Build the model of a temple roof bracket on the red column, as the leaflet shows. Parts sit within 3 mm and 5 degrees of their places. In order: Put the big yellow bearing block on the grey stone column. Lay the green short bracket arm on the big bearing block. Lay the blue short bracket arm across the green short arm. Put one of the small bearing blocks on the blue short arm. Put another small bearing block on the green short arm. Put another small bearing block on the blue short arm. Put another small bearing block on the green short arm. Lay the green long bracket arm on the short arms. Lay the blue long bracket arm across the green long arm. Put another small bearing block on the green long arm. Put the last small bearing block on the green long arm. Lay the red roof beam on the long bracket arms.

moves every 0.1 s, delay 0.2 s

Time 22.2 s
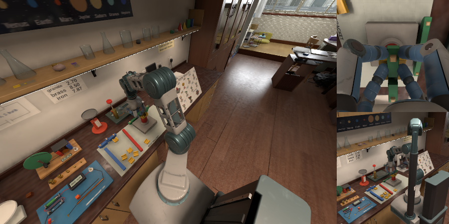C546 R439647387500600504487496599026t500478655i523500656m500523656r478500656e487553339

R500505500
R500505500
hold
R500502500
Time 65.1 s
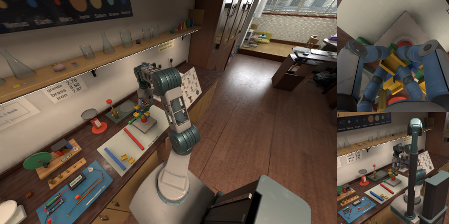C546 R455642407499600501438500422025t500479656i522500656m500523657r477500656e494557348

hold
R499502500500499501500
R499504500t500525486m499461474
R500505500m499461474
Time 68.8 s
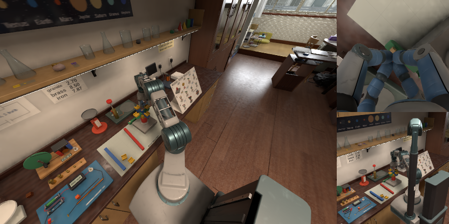C546 R444671433500600500438500422005t500488655i511500655m500512655r489500655e476585372

R499500500i503500502r497500502
Rm500501500
hold
R500503500
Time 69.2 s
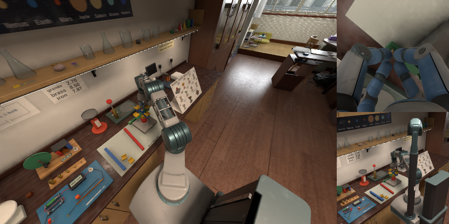C546 R444672433500600500438500422012t500484657i516500657m500515658r484500657e476585372

R500508500
R500511500
R500512500
R500511500
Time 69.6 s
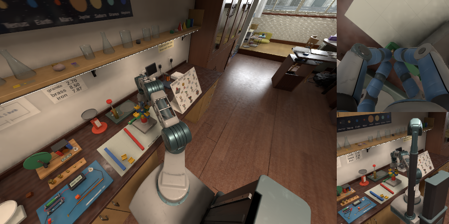C546 R444674433500600500438500422012t500484657i516500657m500516657r484500658e476586373

R500508500
R502504502
R505501505
R507500508
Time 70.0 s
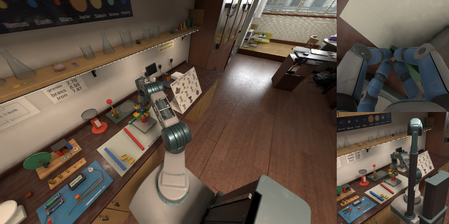C546 R444678433500600500438500422012t500484657i516500657m500516657r484500658e476588374

R509501510
R509501511
R508501510
R508501510
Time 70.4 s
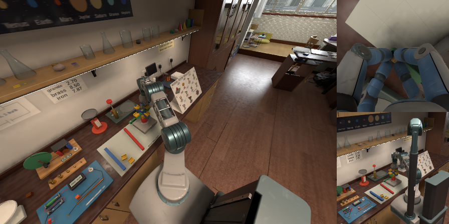C546 R447678437500600500438500422013t500484657i516500657m500516657r484500658e477590376

R508500510
R508501510
R508501510
R507501510
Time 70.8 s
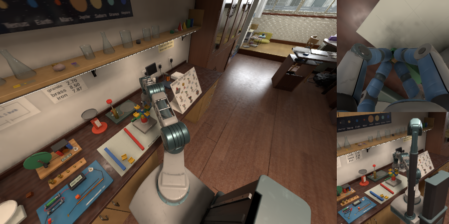C546 R451678441500600500438500422013t500484657i516500657m500516657r484500658e478593378

R508501510m500500501
R508501510
R508501510m500499500
R505500507
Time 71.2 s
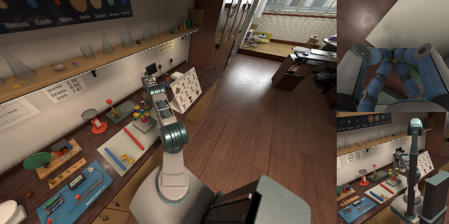C546 R454678445500600500438500422014t500484657i516500657m500517658r484500658e479597380

R501498502
R498495499
R498491499
R499491500
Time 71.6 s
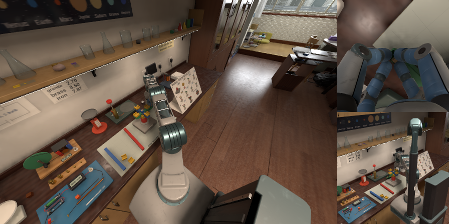C546 R456677447500600500438500422013t500484657i516500657m500516658r484500658e479598380

R500495500
hold
hold
R499496499500504500500t500494500i506500500m500506500r494500500
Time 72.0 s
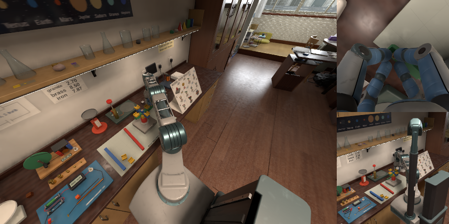C546 R455674447500600500438500422013t500484657i516500657m500516658r484500658e479597380

R498493498500508500500t500482500i518500500m500518500r482500500
R497491495500511500500t500482500i518500500m500518500r482500500
R495492493500515500500
R494493492500518500500
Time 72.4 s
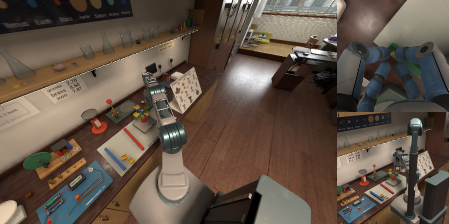C546 R455672447500600500432500427034t500473657i526500658m500526658r474500658e478594379

R493495491500519500500
R493496491500519500500
R493497491500519500500
R493498490499519500500e499495496
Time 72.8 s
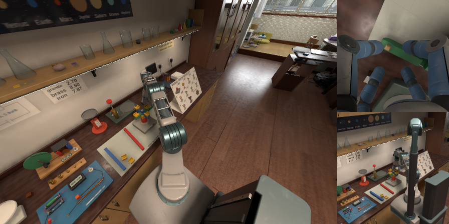C546 R452670443500600501415500448051t500465657i535500658m500535658r465500658e477588377

R492499490499518500500
R493501491500517500500
R493503491500515500500
R495507493500511500500
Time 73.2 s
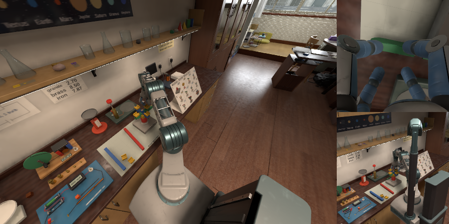C546 R449669439500600500404500474051t500465657i535500658m500535658r465500658e476585375

R497509496500507500500
R499506498500504500500
hold
R500500500
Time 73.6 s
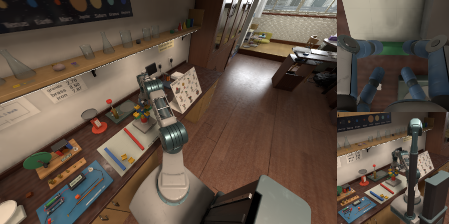C546 R447672437500600500401500489051t500465657i535500658m500535658r465500658e475585374

hold
R500501500
R500508499
R500517499
R500521500
